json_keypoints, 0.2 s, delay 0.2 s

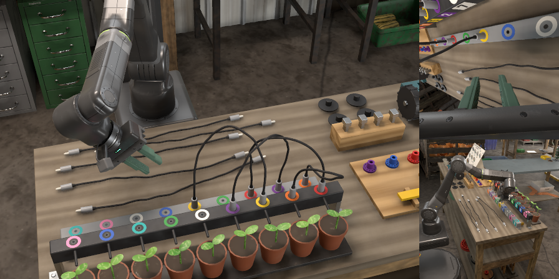R 591 -87 141, 2 63 -78, -7 -78 -63, 30. Base. Camera 1504 -178 1056, -71 18 -68, 26 97 -1
{"arm": {"points": [588.8, -162.8, 234.5, 592.7, -68.0, 156.9, 589.3, -106.9, 125.4]}, "base": [0.0, 0.0, 0.000]}

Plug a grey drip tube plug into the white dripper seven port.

{"arm": {"points": [540.1, -81.7, 211.7, 547.0, 13.1, 134.2, 520.2, -20.0, 107.6]}, "base": [-0.1, -0.1, 0.000]}
